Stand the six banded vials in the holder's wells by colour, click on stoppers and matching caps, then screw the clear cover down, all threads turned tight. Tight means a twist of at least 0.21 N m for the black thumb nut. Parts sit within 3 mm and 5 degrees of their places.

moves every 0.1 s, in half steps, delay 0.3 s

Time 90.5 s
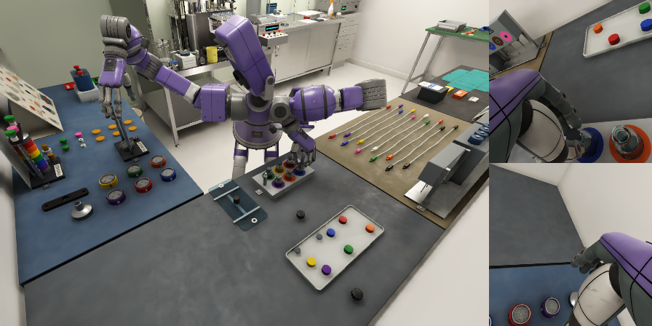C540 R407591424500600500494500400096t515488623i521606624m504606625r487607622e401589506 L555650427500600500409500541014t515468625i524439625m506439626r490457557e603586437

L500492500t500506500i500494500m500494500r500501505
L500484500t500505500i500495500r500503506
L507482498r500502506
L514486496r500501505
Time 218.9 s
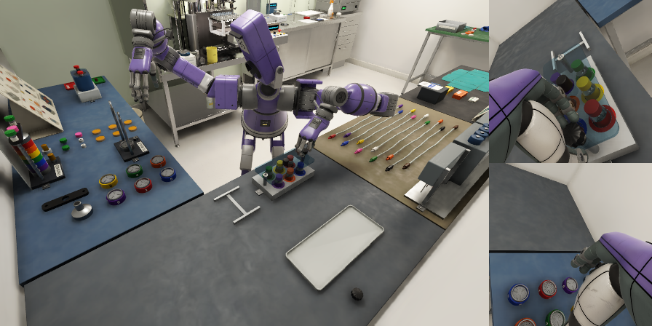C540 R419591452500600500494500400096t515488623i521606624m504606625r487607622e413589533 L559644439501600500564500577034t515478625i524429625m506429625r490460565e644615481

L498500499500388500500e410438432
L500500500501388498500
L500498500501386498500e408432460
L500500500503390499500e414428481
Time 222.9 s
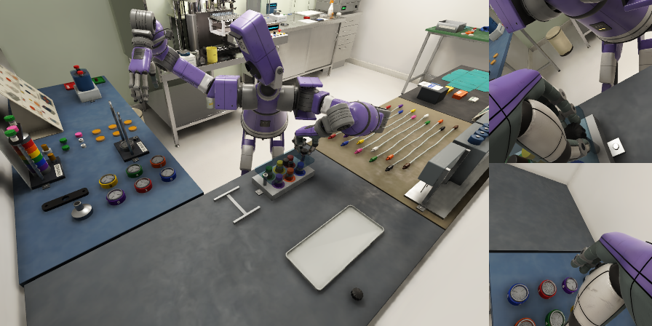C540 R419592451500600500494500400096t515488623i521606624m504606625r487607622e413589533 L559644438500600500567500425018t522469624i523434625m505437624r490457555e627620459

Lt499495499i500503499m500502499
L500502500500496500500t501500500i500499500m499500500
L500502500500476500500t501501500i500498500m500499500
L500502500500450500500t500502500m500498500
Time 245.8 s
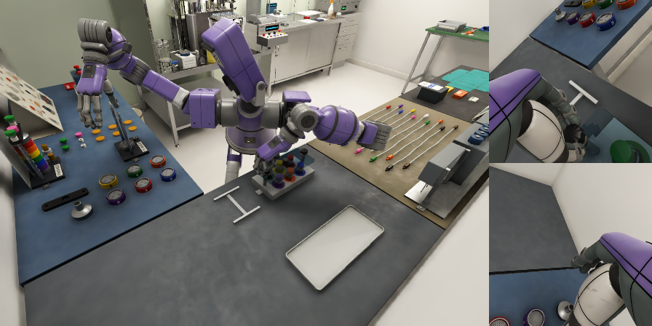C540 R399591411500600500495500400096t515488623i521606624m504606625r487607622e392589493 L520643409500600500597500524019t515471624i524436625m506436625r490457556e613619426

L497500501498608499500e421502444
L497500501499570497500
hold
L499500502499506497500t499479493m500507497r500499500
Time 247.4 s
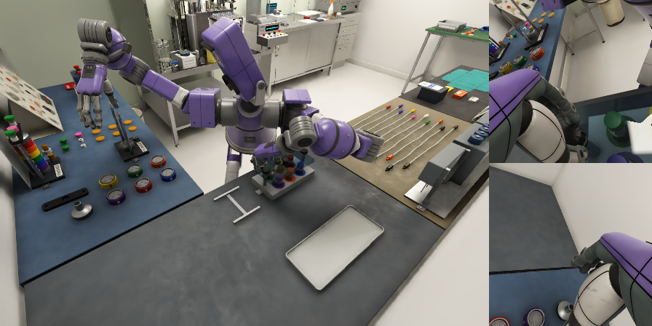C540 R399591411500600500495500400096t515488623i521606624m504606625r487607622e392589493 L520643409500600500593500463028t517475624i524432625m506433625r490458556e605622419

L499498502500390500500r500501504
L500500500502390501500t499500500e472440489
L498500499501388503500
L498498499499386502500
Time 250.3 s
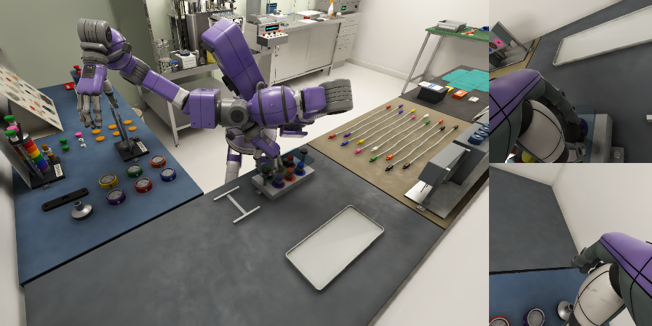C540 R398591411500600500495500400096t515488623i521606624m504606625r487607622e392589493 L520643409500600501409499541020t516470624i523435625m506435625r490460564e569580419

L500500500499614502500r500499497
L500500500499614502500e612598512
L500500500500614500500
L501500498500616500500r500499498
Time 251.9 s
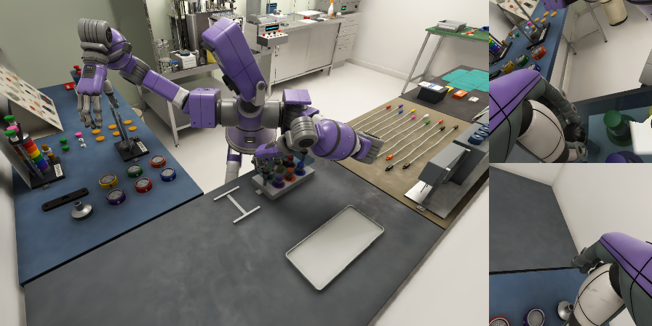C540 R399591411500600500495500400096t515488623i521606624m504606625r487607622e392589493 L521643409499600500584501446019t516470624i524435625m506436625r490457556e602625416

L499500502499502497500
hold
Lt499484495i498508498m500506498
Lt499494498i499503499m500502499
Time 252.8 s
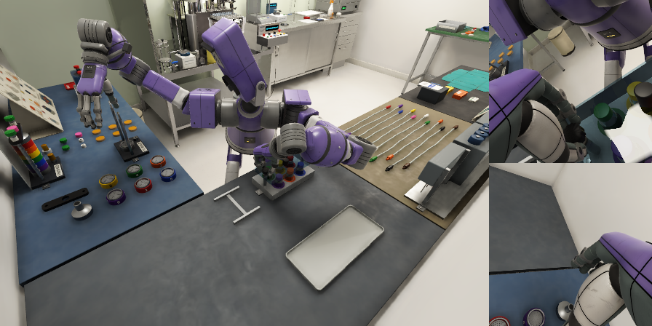C540 R399591411500600500495500400096t515488623i521606624m504606625r487607622e392589493 L520643409499600500562501422022t516472624i524435625m506435625r490457556e595624411

L500500500500392500500t500504500i500496500m500496500r500501505
L499500502500388500500t499503500i500498500r500503506
L499500502500388500500r500502507
L499500502500388500500t499500500r500501505e520458531
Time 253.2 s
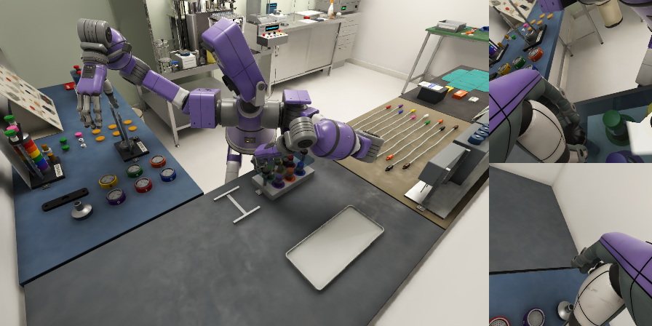C540 R399591411500600500495500400096t515488623i521606624m504606625r487607622e392589493 L521643409500600500592500461027t517474624i524432625m506432625r490457556e605622419

L499500502500386500500t499500500
L499498502499388502500r500500502
L498500499499390502500
L499500497500388500500
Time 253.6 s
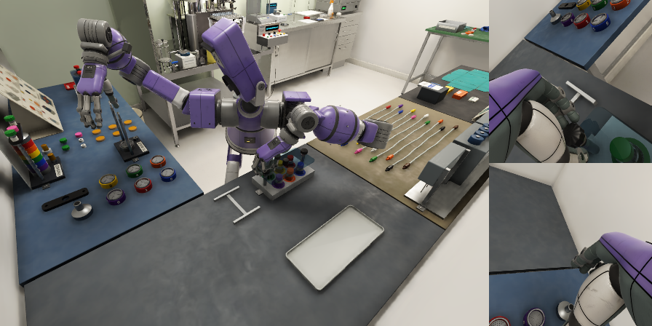C540 R399591411500600500495500400096t515488623i521606624m504606625r487607622e392589493 L521643409501600500592499540033t516477624i524429625m506429625r490460564e614616428

L498498499500388500500
L498500499500388500500
L498500499501390498500e392432470
L500500500501390498500
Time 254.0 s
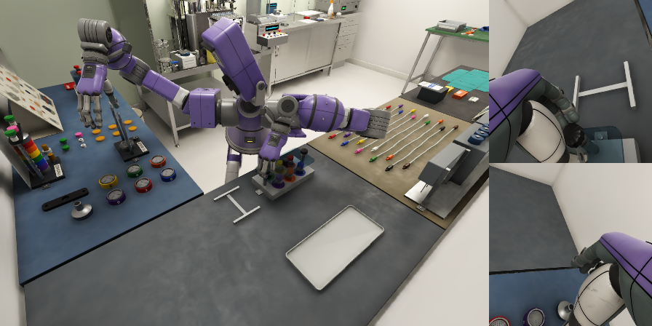C540 R399591411500600500495500400096t515488623i521606624m504606625r487607622e392589493 L520643409500600501534500594033t515477624i524429625m506429625r490460566e604603423

L499500502501386498500
L499500502503388499500e416462494
L500500500501386498500e429460505
L500500500500394500500e443454520
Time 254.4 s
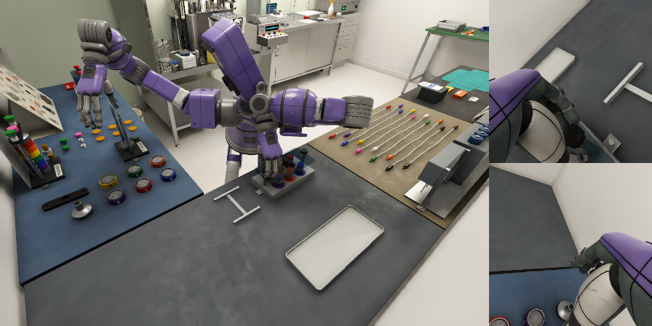C540 R399592411500600500495500400096t515488623i521606624m504606625r487607622e392589493 L520643409499600500456500590033t515477624i524429625m506429625r490460566e583590417

L498500499500428500500e464462522
L499498497500470500500
L500500500500494500500
L502500501
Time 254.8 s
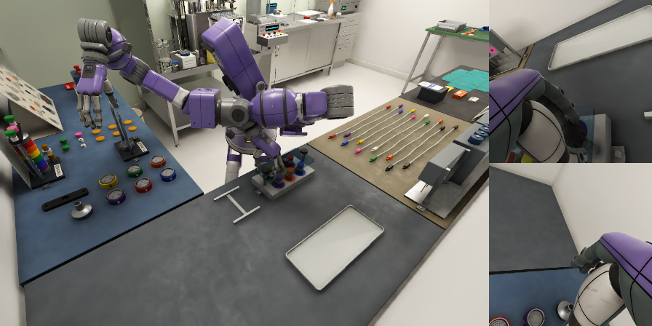C540 R399591411500600500495500400096t515488623i521606624m504606625r487607622e392589493 L520643409500600500405500531033t515477624i524429625m506429625r490460566e568582417

hold
hold
hold
hold
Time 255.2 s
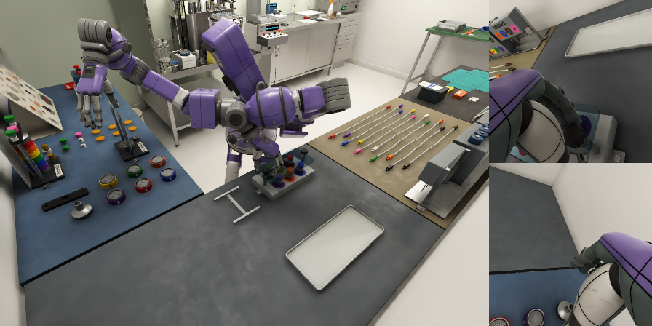C540 R399591411500600500495500400096t515488623i521606624m504606625r487607622e392589493 L520643409500600500402500518033t515477624i524429625m506429625r490460566e566579419

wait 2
L500500500500502500500t500495500i500505500m500505500
hold
L500500500500502500500t500495500i500505500m500505500
L500500500500504500500t500495500i500505500m500505500
L500500500500512500500t500496499i499502499m500501499
L500500500500526500500t501488496i499506498m500504498r500500498
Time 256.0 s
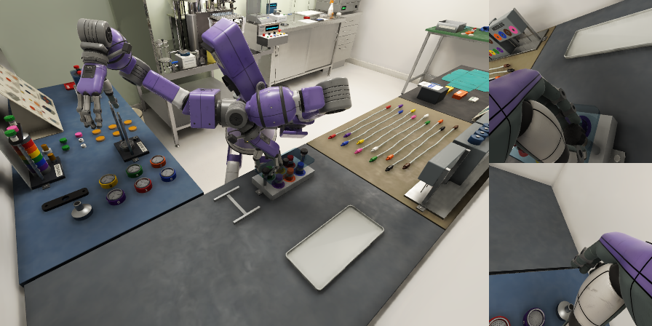C540 R399591411500600500495500400096t515488623i521606624m504606625r487607622e392589493 L520643409500600500402500519025t515473625i524434625m506434625r490460566e566579419

L500502500500560500500t501480493i498509497m500508496r500500497
L502500501500594500500t501480493i499510497r500500497
L502500501500610500500t501480494i498511497m499509497r500500497e571516508
L502500501500614500500r500500497
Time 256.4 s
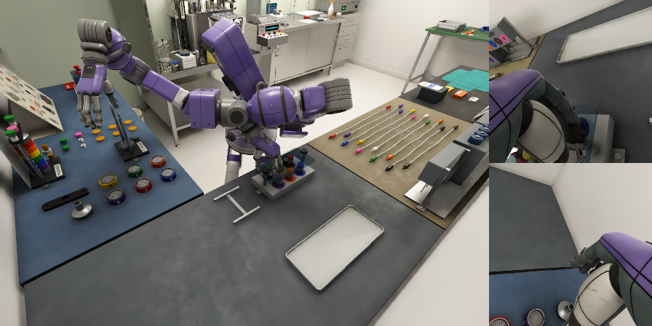C540 R398591411500600500495500400096t515488623i521606624m504606625r487607622e392589493 L520643409500600500406500533021t516471624i524435625m506435625r490460565e567579419

L500500500500616500500r500500497e601562498
L502500501499614502500t500481494i499511497r500500497
L502500501499614502500e610602511
L502500501500616500500t499481494r500499498
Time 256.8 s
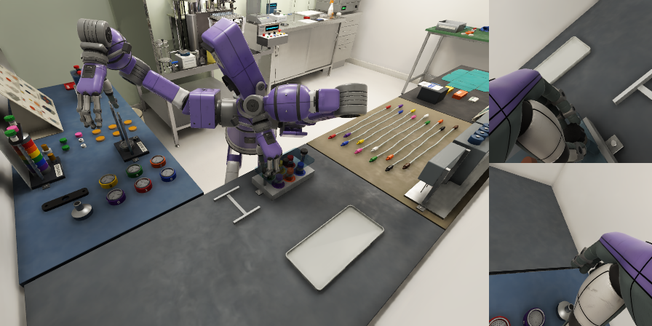C540 R398591411500600500495500400096t515488623i521606624m504606625r487607622e392589493 L520643409500600500458500591019t517470624i523435625m505436625r490460561e580583420

L500500500500614500500
L500500500500616500500
L502500501500614500500r500499499
L500500500500612500500
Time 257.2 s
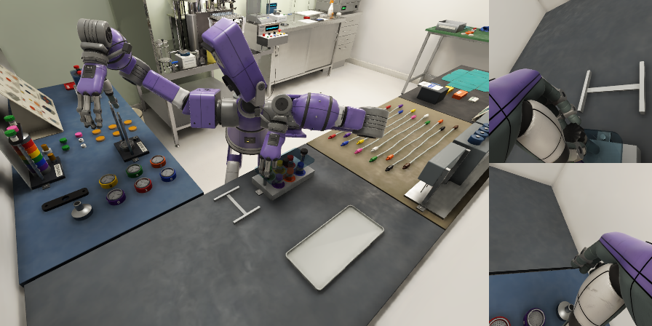C540 R399591411500600500495500400096t515488623i521606624m504606625r487607622e392589493 L520643409500600500538500592019t516470624i524436625m505436625r490459558e602603422

L500500500500610500500e500538492
L500500500502614501500r500499499
L500500500500618500500
L500500500500614500500e439526441
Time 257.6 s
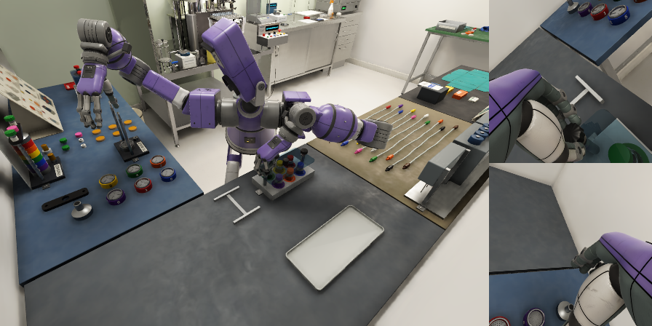C540 R399591411500600500495500400096t515488623i521606624m504606625r487607622e392589493 L521643409500600500593500536019t515470624i524436625m505436625r490458557e613617428

L500500500500618500500
L498500499500610500500e423498444
L497500501500574500500
L499500502498532499500
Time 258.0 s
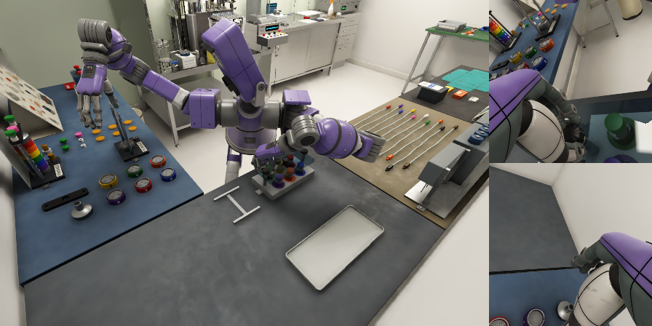C540 R399591411500600500495500400096t515488623i521606624m504606625r487607622e392589493 L521643409500600500589500455019t515470624i524436625m505436625r490457556e606624419

hold
hold
L500500500499498497500t500484495i498508497m501507497
L500500500499492497500t500494498i499503499m500503499
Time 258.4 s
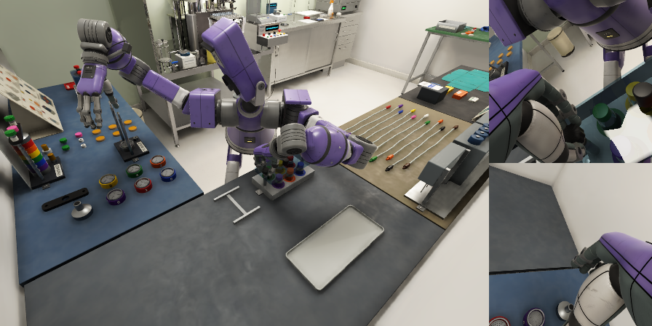C540 R399591411500600500495500400096t515488623i521606624m504606625r487607622e392589493 L521643409499600501561501421019t515471624i524436625m505436625r490457556e595624412

L500500500500474500500t500501500i500499500m499500500
L500500500500450500500t500501500m499499500
L502500501500422500500t500501500i500498500m500498500e561486544
L500500500498400499500t500502500i500498500m500498500
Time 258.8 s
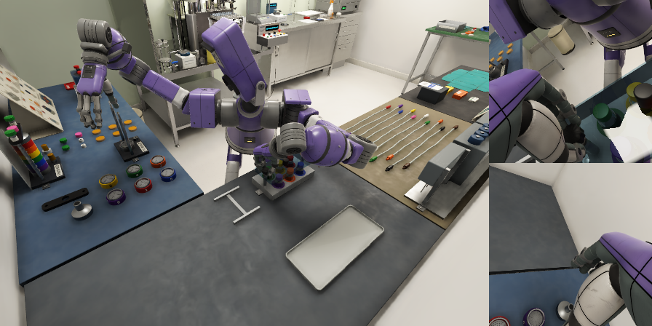C540 R398591411500600500495500400096t515488623i521606624m504606625r487607622e392589493 L520643409500600500564500423021t515472624i524436625m505436625r490457556e595624412

L502500501500390500500t501504500i500495500m500495500r500500501
L500500500499388502500m501496500r500502505
L500500500499390502500t500502500r500503506
L499498502499388502500r500502507e521456534
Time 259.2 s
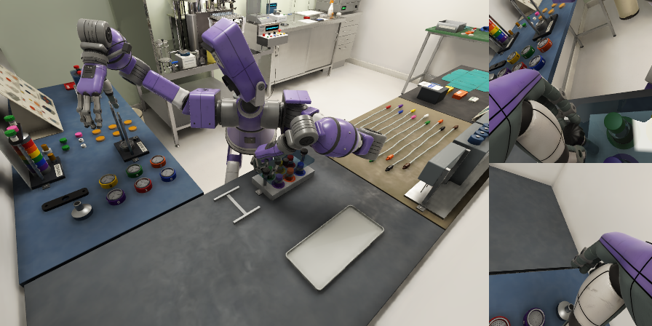C540 R399591411500600500495500400096t515488623i521606624m504606625r487607622e392589493 L521643409501600500596499473026t515474624i524433625m505433625r490457556e606622420

L499498502499388502500r500501505
L499500502500388500500
L498500499500388500500r500500502
L498500499500388500500e419438450
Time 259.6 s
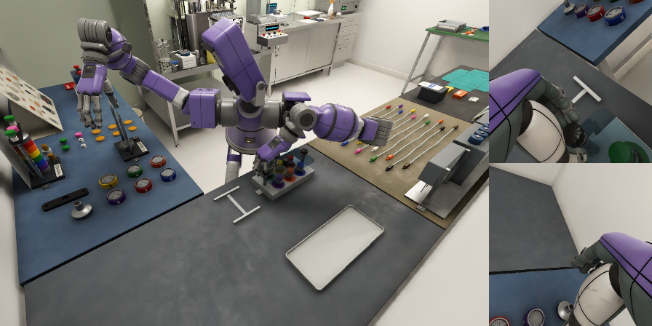C540 R399591411500600500495500400096t515488623i521606624m504606625r487607622e392589493 L521643409501600500586500551032t515477624i524429625m506430625r490460563e614615429

L498498499499386502500
L498500499500386500500
L498500499501388498500e389428472
L498500499501386498500
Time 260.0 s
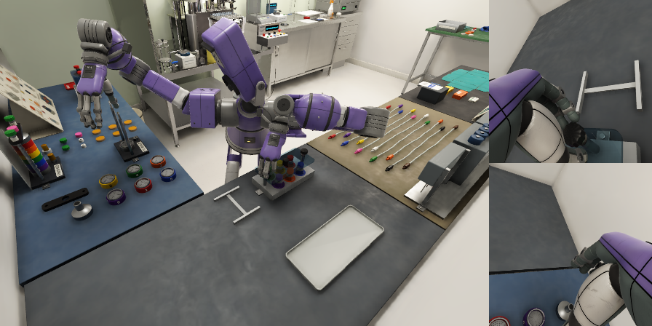C540 R399591411500600500495500400096t515488623i521606624m504606625r487607622e392589493 L521643409500600500523500597032t515477624i524429625m506429625r490460566e604603423

L500498500501386498500
L499500502501388498500e418464493
L500500500500388500500e431458508
L500500500500396500500e447450523
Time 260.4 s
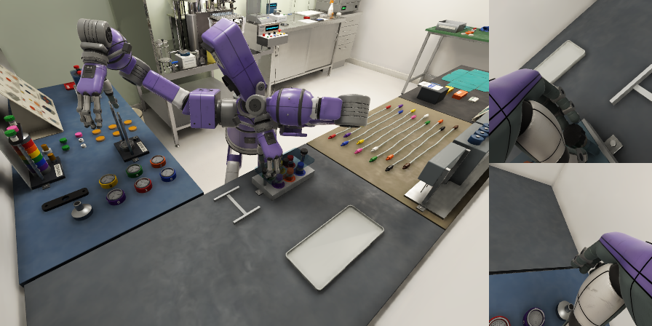C540 R398591411500600500495500400096t515488623i521606624m504606625r487607622e392589493 L520643409500600500446500584032t515477624i524429625m506429625r490460566e582590417

L500500500500432500500e466462523
L500500500500474500500
L500500500
hold
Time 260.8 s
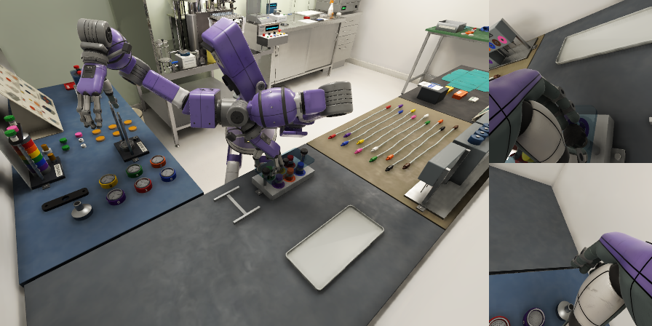C540 R399591411500600500495500400096t515488623i521606624m504606625r487607622e392589493 L520643409500600500403500523032t515477624i524429625m506429625r490460566e568581418

Lt500497500i500503500m500502500
Lt500495500i500505500m500505500
L499498497500502500500i500505500
Lt500496500i500505500m500505500
L500500500500504500500t500499500i499501500m501500500
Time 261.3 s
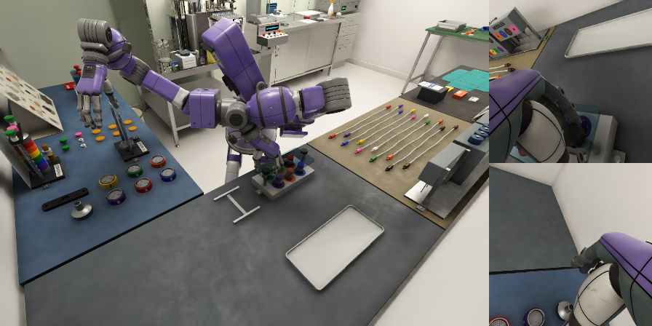C540 R399591411500600500495500400096t515488623i521606624m504606625r487607622e392589493 L520643409500600500402500518031t515476624i524430625m506430625r490460566e566579419

L500500500500512500500t501491498i499504499m500503499r500500499
L500500500500526500500t502483495i499507498m500506497r500500497
L500500500500560500500t502479493i499509497m499509496
L502500501500594500500t501481494r500500497
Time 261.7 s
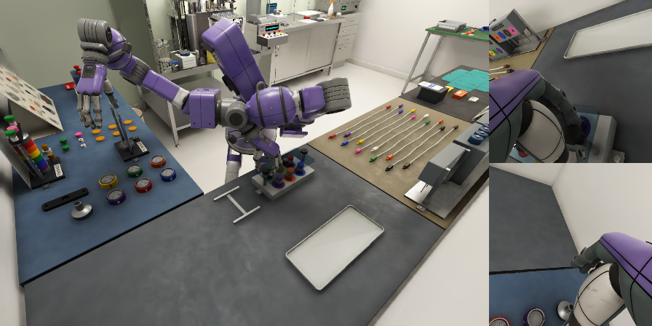C540 R399591411500600500495500400096t515488623i521606624m504606625r487607622e392589493 L520643409500600500402500520023t515473625i524435626m506435625r490460566e566579419

L502500501500610500500t501480494i498510497m500510497r500500497e571516508
L502500501500614500500m500509497r500500497
L502500501500616500500r500500497e604560501
L502500501499614502500r500499497
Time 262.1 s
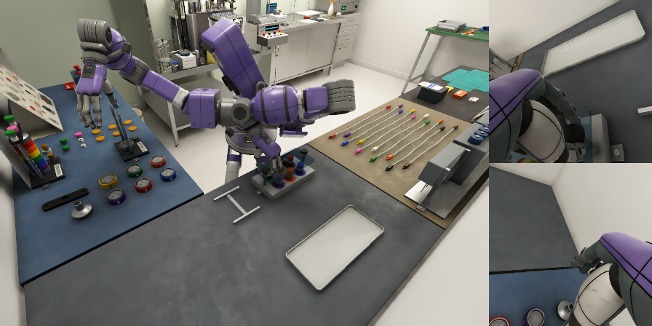C540 R398591411500600500495500400096t515488623i521606624m504606625r487607622e392589493 L520643409500600500419500558019t516471624i524436625m505436624r490460563e572581419

L500500500499614502500e610600511
L503500499500614500500
L503500499502612501500t499481494r500499498
L503500499500616500500
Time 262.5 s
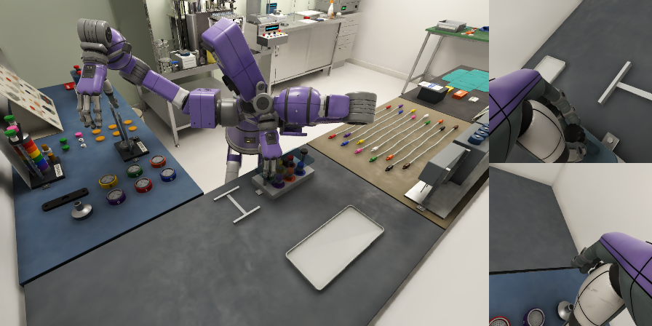C540 R398591411500600500495500400096t515488623i521606624m504606625r487607622e392589493 L520643409500600500488500599019t516471624i523436625m505436625r490460559e592591420

L501500498499612502500
L501500498501614503500r500499499
L501500498502612501500
L501500498502614501500e480536471
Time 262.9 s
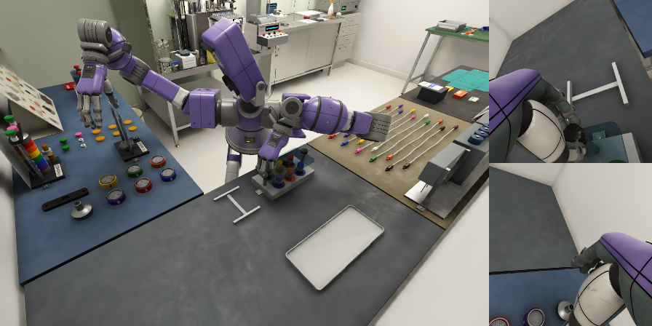C540 R399591411500600500495500400096t515488623i521606624m504606625r487607622e392589493 L520643409501600500564499576019t516470624i523436625m505436625r490458556e610610426

L501500498502614501500
L501500498502616501500t498481494
L499500497502618501500e426516437
L499500497502612501500e420502441
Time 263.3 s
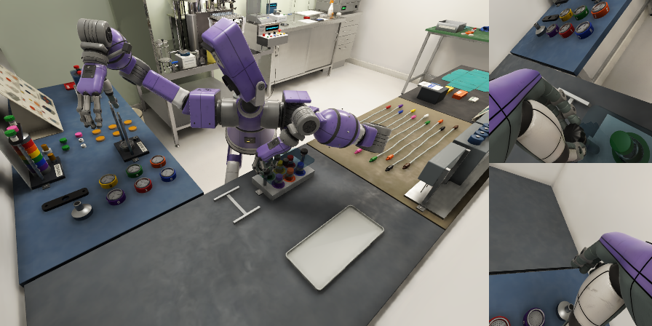C540 R399591411500600500495500400096t515488623i521606624m504606625r487607622e392589493 L521643409501600499600499505019t516470624i523436625m505436625r490457556e611621425

L498500499501574498500
L498500499501532498500
hold
Lt497481494i499511497
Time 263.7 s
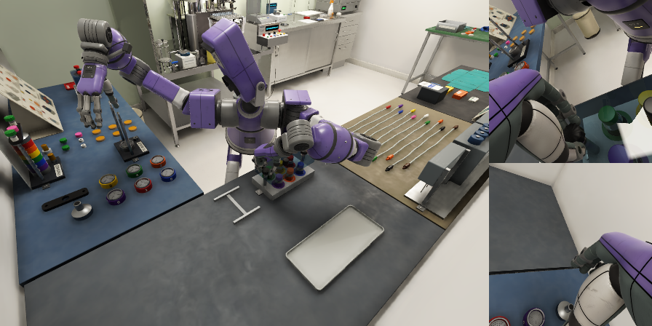C540 R399591411500600500495500400096t515488623i521606624m504606625r487607622e392589493 L521643409499600500572500431019t516470624i523436625m505436625r490457556e598624414

Lt498485495i499509497m500507497
Lt499494498i500503499m500503499
L500500500500496500500t501500500i499499500m500499500
L500500500500478500500t501501500i499498500m500499500e517494512
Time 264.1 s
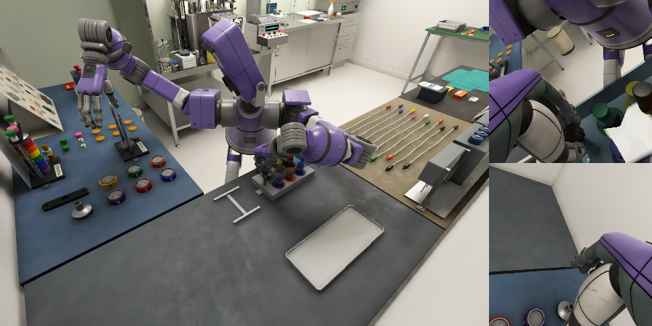C540 R399591411500600500495500400096t515488623i521606624m504606625r487607622e392589493 L521643409500600500562500421019t515470624i524436625m505436625r490457556e595624411

L500500500501454498500t500501500i499498500m500498500
L500500500501424498500t500502500i500498500m500498500e556488541
L500500500500402500500t500504500i500496500m500496500r500500501
L499498502499390502500t500505500r500501505e570474564
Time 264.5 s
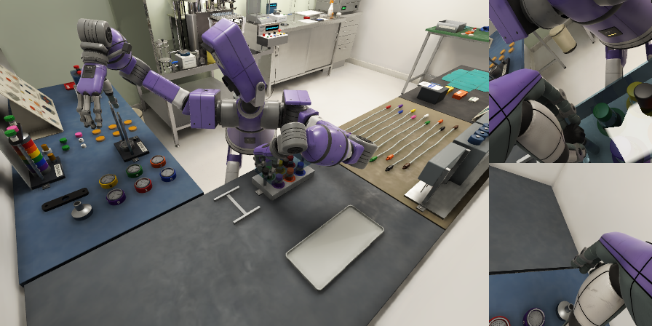C540 R398591411500600500495500400096t515488623i521606624m504606625r487607622e392589493 L521643409500600500570500428024t515472624i523433625m505434625r490457556e598623414

L499500502499388502500t500503500r500503506
L499500502499390502500m501499500r500502507
L499500502501392503500r500501505
L499498502501388503500r500500504
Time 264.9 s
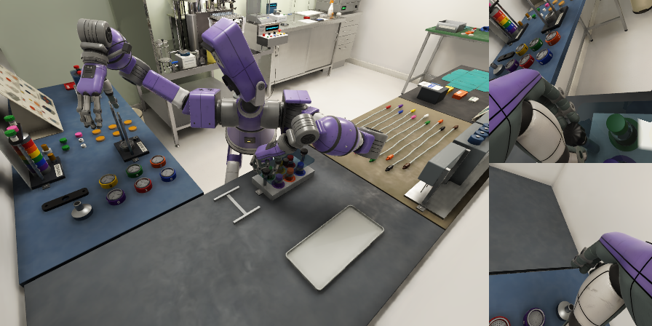C540 R399591411500600500495500400096t515488623i521606624m504606625r487607622e392589493 L521643409501600500598499481031t515476624i523430625m506430625r490458557e609620423

L500500500500386500500e475438492
L498500499500388500500
L498498499500388500500e423440451
L498498499500388500500
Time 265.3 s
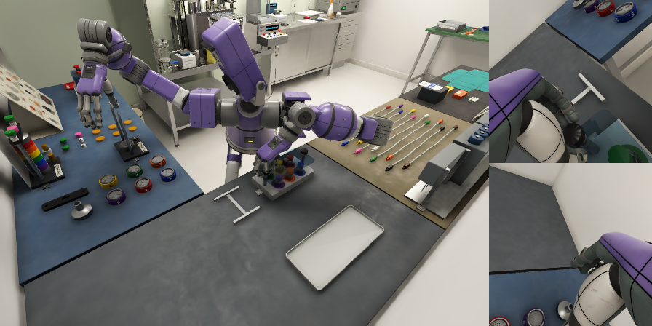C540 R399591411500600500495500400096t515488623i521606624m504606625r487607622e392589493 L521643409500600500582499557033t515477624i523429625m506429625r490460565e613613429

L498500499500386500500
L498500499500388500500e389428472
L499500502501386498500
L499500502501388498500e403450488
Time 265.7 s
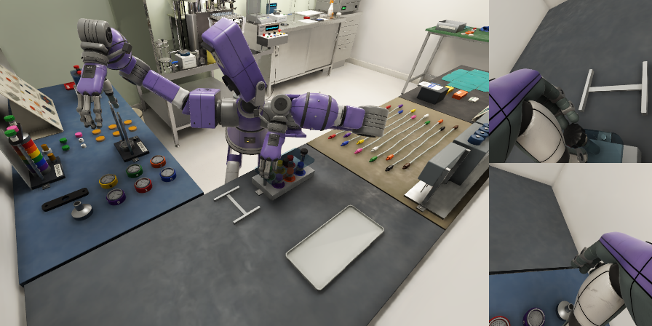C540 R399591411500600500495500400096t515488623i521606624m504606625r487607622e392589493 L521643409500600501515499599033t515477624i523429625m506429625r490460566e599600421

L500500500501388498500
L500500500501388498500e432466502
L498500499500394500500e443454520
L498498499498430499500e466460523
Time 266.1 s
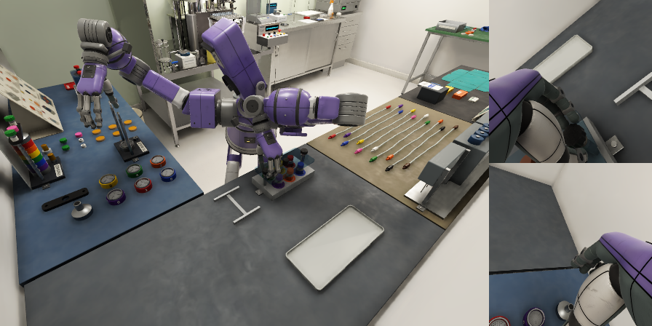C540 R399591411500600500495500400096t515488623i521606624m504606625r487607622e392589493 L520643409499600500438499579033t515477624i523429625m506429625r490460566e578588416

L500498500500472500500
hold
hold
L500502500500502500500t500498500i500502500m500502500
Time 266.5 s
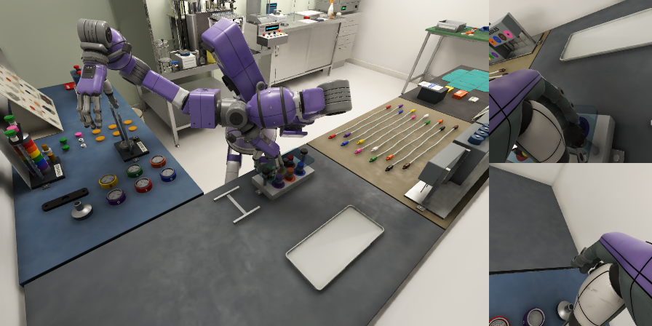C540 R398592411500600500495500400096t515488623i521606624m504606625r487607622e392589493 L520643409500600500402500520033t515477624i523429625m506429625r490460566e566580419

L500502500500504500500t500495500i500505500m500505500
Li500505500
L500500500500504500500t500496500i500505500m500505500
L500500500500512500500t500499500i500501500m499500500
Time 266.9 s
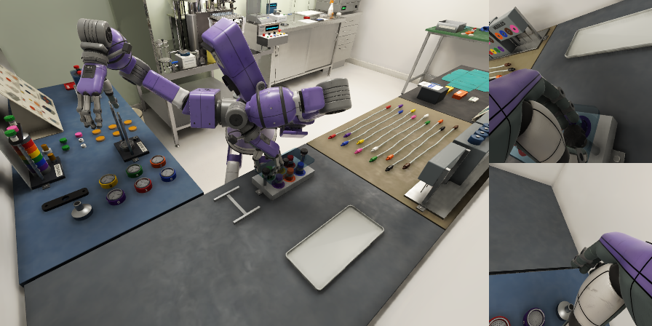C540 R399591411500600500495500400096t515488623i521606624m504606625r487607622e392589493 L520643409500600500402500518032t515477624i523429625m506430625r490460566e566579419

L500500500500526500500t500494498i500503499m500502499r500500499
L500500500500560500500t501486496i499506498m500506498r500500497
L502500501500594500500t501480493i499509497m500509496e548508507
L502500501500612500500t501481494r500500497
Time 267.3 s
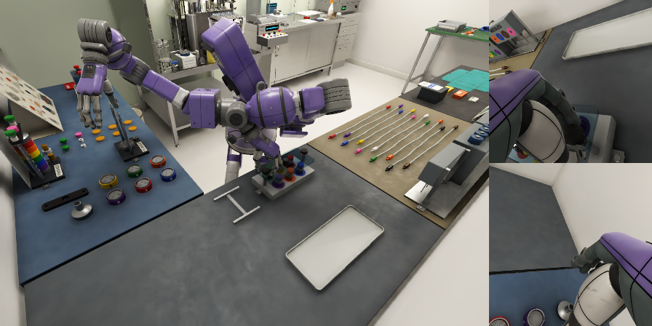C540 R399591411500600500495500400096t515488623i521606624m504606625r487607622e392589493 L520643409500600500403500523024t515473625i523434626m506434625r490460566e567580419

L502500501500614500500t500481494i499509497m500508497r500500497
L502500501499616502500e602564501
L502500501499614502500r500500497
L502500501500614500500e609596513
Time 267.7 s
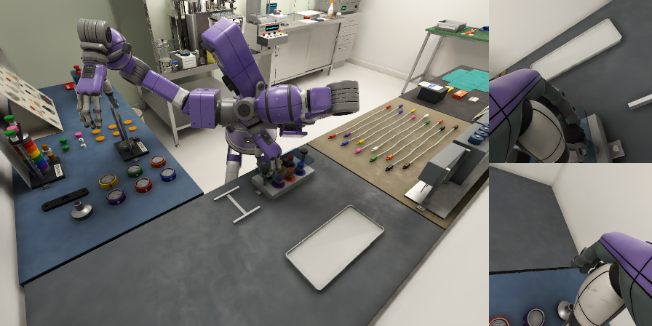C540 R398591411500600500495500400096t515488623i521606624m504606625r487607622e392589493 L520644409500600500431500573020t517471624i524436625m506436624r490460563e575582420

L502500501500616500500r500499497
L503500499502616501500
L503500499499614502500
L501500498499610502500m499509496r500499499
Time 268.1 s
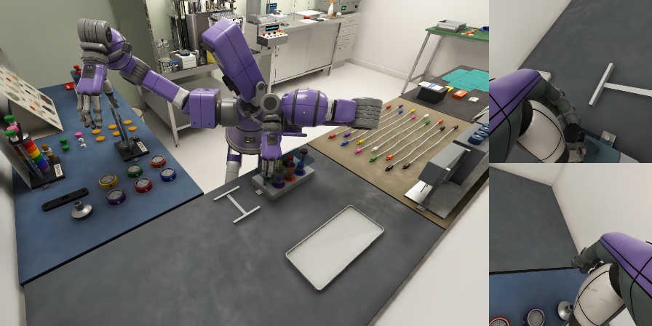C540 R399591411500600500495500400096t515488623i521606624m504606625r487607622e392589493 L520644409500600500508500600020t516470624i524436625m506436625r490460559e597597421

L501500498502610501500
L501500498502614501500
L501500498501614503500m500509497r500499499e481536473
L501500498502614501500
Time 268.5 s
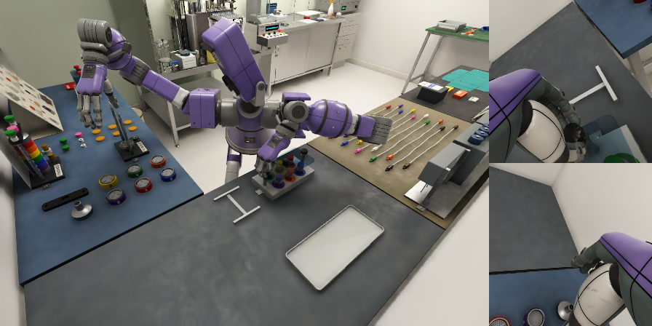C540 R399591411500600500495500400096t515488623i521606624m504606625r487607622e392589493 L521644409501600499579500561019t517470624i524436625m506436625r490459557e613614428

L501500498502616501500
L499500497504618499500e422520434
L498500499503610499500t498483494e420502441
L498498499500572500500
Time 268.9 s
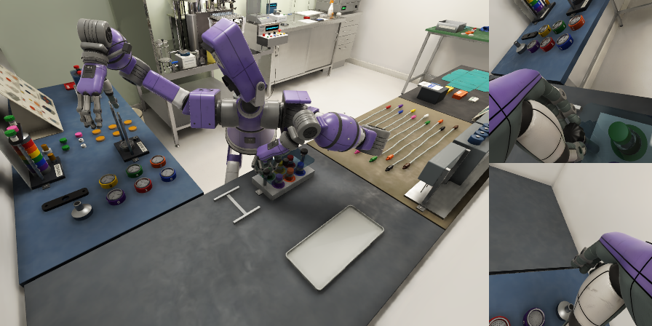C540 R399591411500600500495500400096t515488623i521606624m504606625r487607622e392589493 L521644409500600499599499484019t517470623i524435625m506435625r490457556e609622423

L500498500500530500500
hold
hold
hold
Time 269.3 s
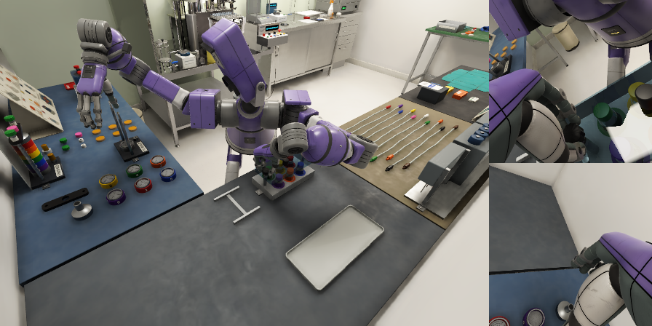C540 R398591411500600500495500400096t515488623i521606624m504606625r487607622e392589493 L521644409500600500563500422019t516470623i524436625m506436625r490457556e595624412

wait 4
L498498499500498500500t499490498i499505499m500505498
L498498499500494500500t500499500i500501500m500501500
L500498500500476500500t500501500i500499500m500499500e519494512
L500498500500452500500t500501500i500498500m500498500
